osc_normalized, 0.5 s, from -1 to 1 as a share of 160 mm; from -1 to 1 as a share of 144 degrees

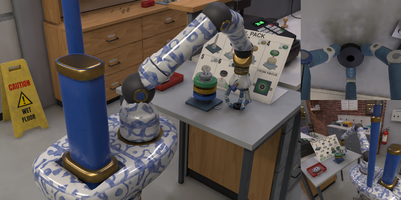R 544 -115 17, 0 0 -100, 31 95 0, 34, tips 0 -26 146, 22 13 145, -21 12 145. Base. Camera -687 -736 726, 66 60 -45, 67 -74 -2

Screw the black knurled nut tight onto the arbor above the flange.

[-0.007, 0.006, 0.166, 0.000, 0.000, 0.035, 0.72, 0.000, -0.016, 0.007, 0.018, 0.009, 0.010, -0.014, 0.006, 0.009, 0.000, 0.000, 0.000]
